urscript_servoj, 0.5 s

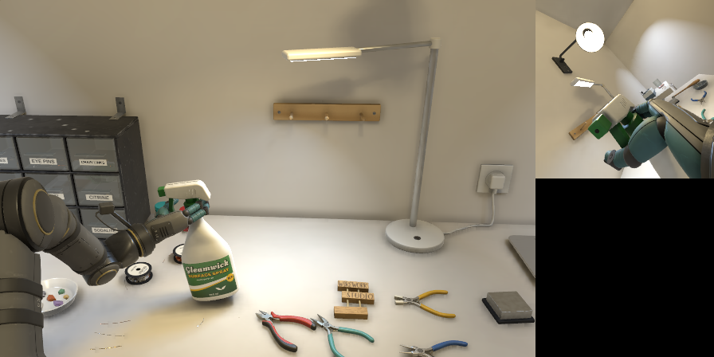R joints -67 38 -12 103 -117 73 -125, 492 374 234, 80 60 8, 58 -80 16, 51, tips 12 10 104, 15 77 105, 3 70 105. Torso joints 449. Camera 55 -414 679, 58 70 -41, 77 -64 -1
servoj([-1.1745, 0.6578, -0.2130, 1.8022, -2.0489, 1.2658, -2.1832])
rq_move(94)
set_thumb([0.012, 0.010, 0.104])
set_index([0.015, 0.077, 0.105])
set_middle([0.003, 0.070, 0.105])
set_torso([0.449])

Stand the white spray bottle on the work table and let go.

servoj([-1.1479, 0.6822, -0.2095, 1.8015, -2.0509, 1.2333, -2.1386])
rq_move(92)
set_thumb([0.013, 0.009, 0.104])
set_index([0.018, 0.076, 0.105])
set_middle([0.004, 0.069, 0.105])
